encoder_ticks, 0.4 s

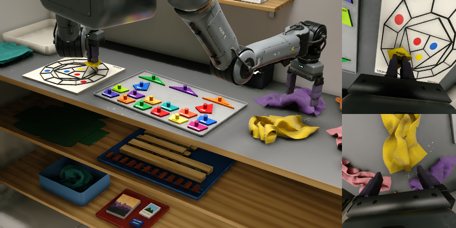R joints 32 -1 -1 64 3 -96 7, 607 -236 124, 0 0 -100, 15 99 0, 94. L joints 6 7 48 88 1 -97 -28, 336 576 73, 0 0 -100, -36 93 0, 13. Torso joints 558. Base. Camera -629 -980 768, 59 66 -46, 75 -66 2
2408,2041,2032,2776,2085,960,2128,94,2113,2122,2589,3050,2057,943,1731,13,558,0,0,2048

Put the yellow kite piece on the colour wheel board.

2408,2041,2032,2776,2085,960,2128,94,2152,2189,2666,2947,2035,976,1681,0,558,0,0,2048
